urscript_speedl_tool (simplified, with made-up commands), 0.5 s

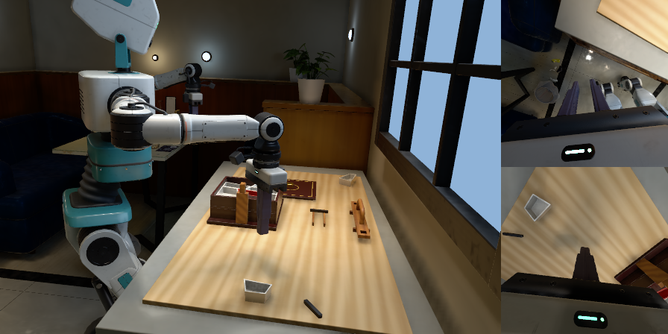R 46 419 908, 0 100 1, -43 -1 90, 0. L -245 335 1757, 1 100 0, 40 0 -92, 28. Base. Camera 519, 1 27 96, 100 -4 0

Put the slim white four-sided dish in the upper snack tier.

right: speedl(in_tool([0.122, -0.213, 0.039, 0.00, 0.00, 0.92]), a=5)
right: rq_move(254)
left: speedl(in_tool([0.000, 0.000, 0.000, 0.00, 0.00, 0.00]), a=5)
left: rq_move(199)
set_base([0.000, 0.000, 0.000])
